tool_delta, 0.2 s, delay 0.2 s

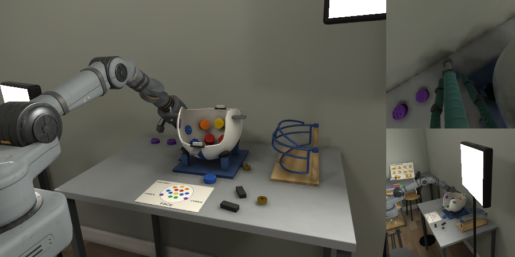R -19 367 1190, 48 71 52, 88 -35 -32, 61. Base. Camera 437, -2 29 96, 100 7 0

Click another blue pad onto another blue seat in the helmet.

R498499504
